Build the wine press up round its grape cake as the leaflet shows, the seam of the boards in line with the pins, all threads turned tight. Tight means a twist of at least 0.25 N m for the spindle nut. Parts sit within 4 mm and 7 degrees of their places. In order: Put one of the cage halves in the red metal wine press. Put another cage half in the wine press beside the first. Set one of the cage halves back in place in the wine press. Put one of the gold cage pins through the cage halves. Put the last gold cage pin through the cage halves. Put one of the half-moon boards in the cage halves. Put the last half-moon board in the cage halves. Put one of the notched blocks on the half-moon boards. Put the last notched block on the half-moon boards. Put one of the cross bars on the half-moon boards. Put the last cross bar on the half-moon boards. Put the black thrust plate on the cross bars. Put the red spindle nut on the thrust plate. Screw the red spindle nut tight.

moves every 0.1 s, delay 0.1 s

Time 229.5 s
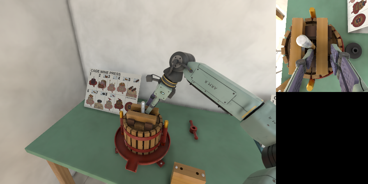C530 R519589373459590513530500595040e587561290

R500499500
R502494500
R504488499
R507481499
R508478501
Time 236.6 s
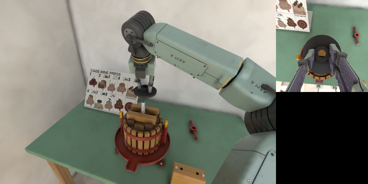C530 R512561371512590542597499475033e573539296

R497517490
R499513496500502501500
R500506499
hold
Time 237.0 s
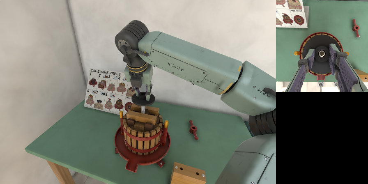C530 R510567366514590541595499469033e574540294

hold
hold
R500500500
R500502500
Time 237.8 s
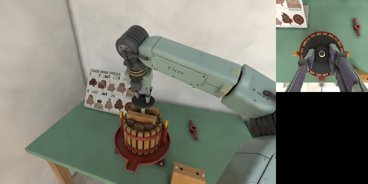C530 R510569366514590541595500469033e574540294

R499504499
R500503499
R500503500
R500504500
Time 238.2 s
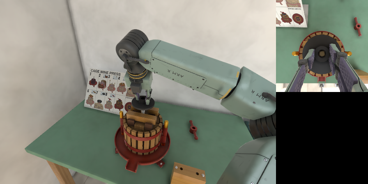C530 R510572366514590541595499469033e575541294

R499504499
R499503499
R500503499
R500504499
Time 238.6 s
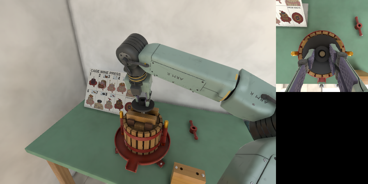C530 R510574366514590541595499469033e575542295

R500504500
R500504500
R500504499
R500504499
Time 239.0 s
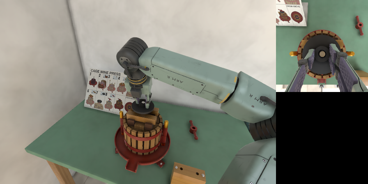C530 R510577366514590541595499469033e576543295

R500503500
R500503500
R500504499
R500504499
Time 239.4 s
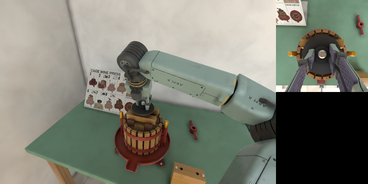C530 R510579367514590541595499469033e576544295

R500503499
R500503499
R500504500
R500504500
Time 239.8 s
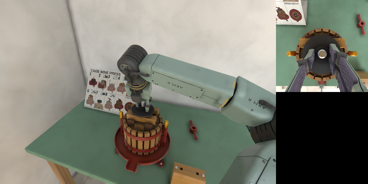C530 R510581366514590541595500469033e577545295

hold
hold
hold
R500501500500500500517
hold
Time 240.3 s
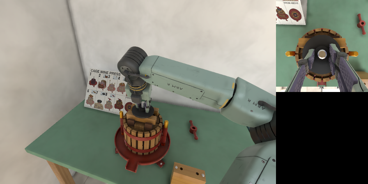C530 R510582367514590541595499469033e577546295

hold
hold
hold
hold
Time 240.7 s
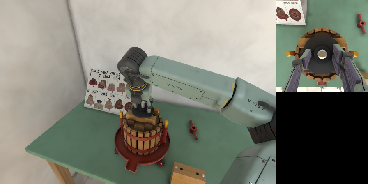C530 R510583367514590541595499469050e577546295

R499497499
R499491497
R499484495
R498477493
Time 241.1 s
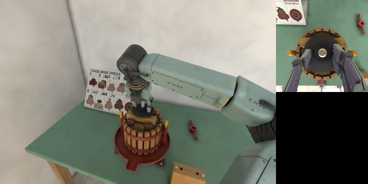C530 R510580366514590541595500469050e577545295

R501477497
R508484505e499499499
R518497515500499500516
R527509525500498500500
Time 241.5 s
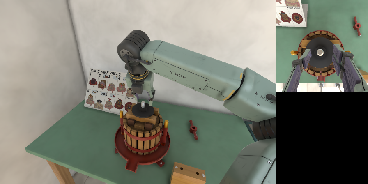C530 R512571366514590541595500469050e576541294

R534519531500498500500
R538525534500497500500
R540529534500497500500
R542531531501497500500
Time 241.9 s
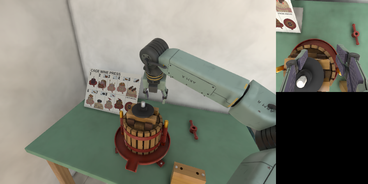C530 R527580380512591541596500473066e580549293

R543532525501496499500
R546533520501496499500
R548532514501496500500
R549531508501496500500
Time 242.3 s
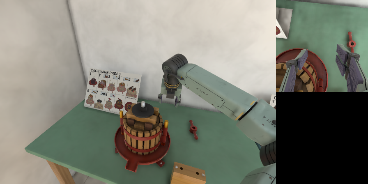C530 R547594390510590542598499479066e586560291

R552532502501496500500
R551531497501497500500
R550532493501497500500
R549533492500497500500
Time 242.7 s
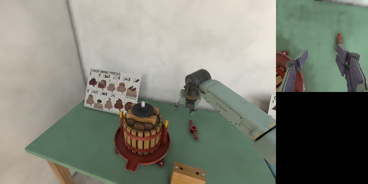C530 R569608391507590543599500484066e593571282

R543533493500498500500e508525483
R536533494500498500500
R524529496
R512520498
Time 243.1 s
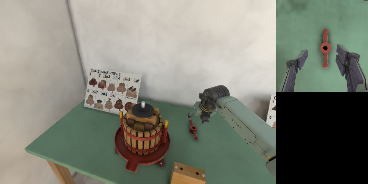C530 R587623388505590543599500488066e596581274

R504511499
hold
R500501500
hold
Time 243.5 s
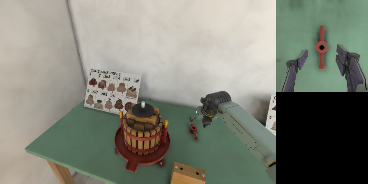C530 R589627387505590543599500488066e597585272

hold
R500505502
R500512504
R500522507
R501529509501500499500
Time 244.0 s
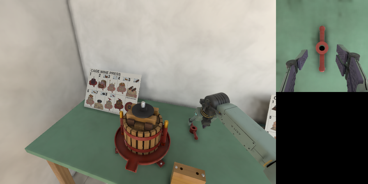C530 R589631389505590543599500488066e597586273

R502528509
R501523507501500500492
R500518505
R501512504500500500500
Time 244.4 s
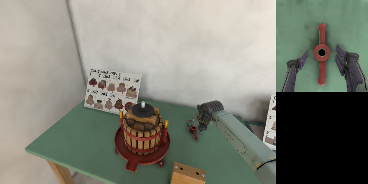C530 R589642392505590544599500488065e595592275

R500506502
hold
R500501500
R501500500500500500460
R500500500500500500460
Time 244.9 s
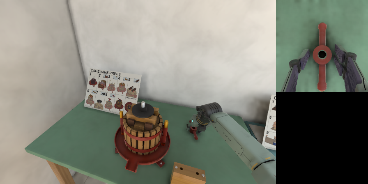C530 R589645393505590544599500488058e595593276

R500500500500500500460
R500500500500500500460
R500500500500500500460
R500500500500500500460
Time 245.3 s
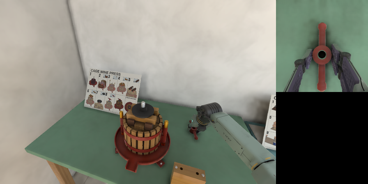C530 R590645393505590544599500488040e595593276

hold
hold
R500499500
R500496500
R500490500
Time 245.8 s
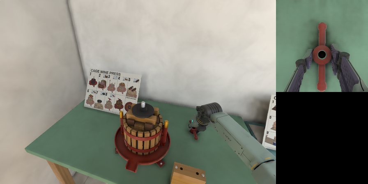C530 R590645393505590544599500488040e595593276

R500481500
R500476500
R500478500
R500486499
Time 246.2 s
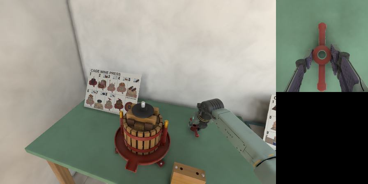C530 R590638393506590544599500488040e595590276

R500493500
hold
hold
hold
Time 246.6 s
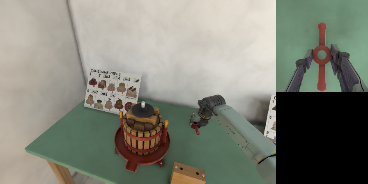C530 R589635393505590544599500488040e595588277

R500493499500499500500
R498486499500498500500
R495474498500495500500
R489466496500492500500
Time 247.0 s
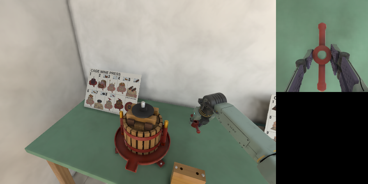C530 R589631393504590544600500491040e595587276

R481458494500488500500
R472454491500484500500
R465455489500480500500
R460459487500478500500
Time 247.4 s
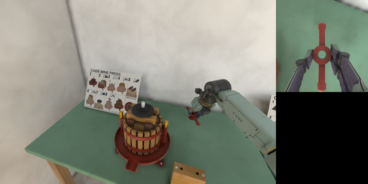C530 R579613390496590544599499511040e596579276

R456460486500475501500
R454462485500473501500
R453464485500473500500
R453466485500473500500e493494516
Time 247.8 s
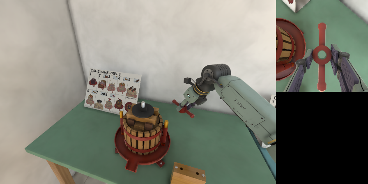C530 R560596383479590539588499547040e595573277

R452466484500473501500e492493517
R452466484500473501500
R453466485500475500500
R452466485500477500500
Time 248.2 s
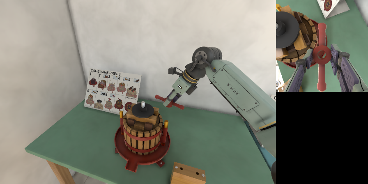C530 R539581376466590528562499578040e591569284

R452468485500480501500
R455472485500483501500
R461480486499487501500
R469489490500492500500
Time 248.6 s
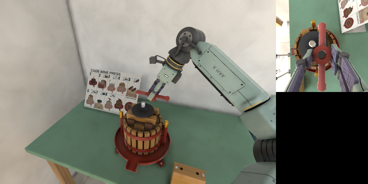C530 R519568370459590517537499593040e585562293

R481499494500495500500
R490504496500497501500
R497504499
hold
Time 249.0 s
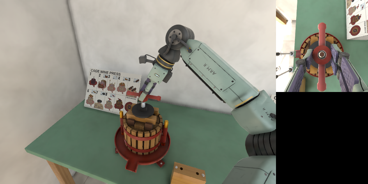C530 R512568367458590514531499595040e582561296

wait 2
R501500500
R501502500
R500504500500500499500
R500504500
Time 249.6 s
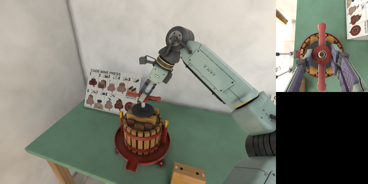C530 R512569367458589514531500595040e583561296

R500503500
R500503499
R500504499
R500504500
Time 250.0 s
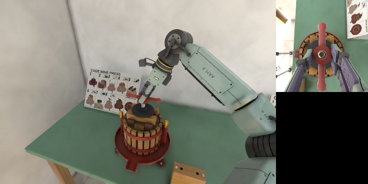C530 R512571367458590514531499595040e583562296

R500502500
R500499500
hold
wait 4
R500499500500515500500
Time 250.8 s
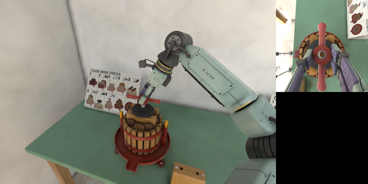C530 R512572367458590514531499595040e583563296

R500499500500531500500
R500499500500537500500
R500499500500536500500
R499499500500536500500
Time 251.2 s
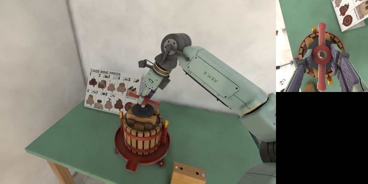C530 R511572367466590528563500577040e586557290

R499499500500535500500e494473490
R499499500500536500500e492484502
R499499500500536500500e490495514
R499499500500536500500e487496519
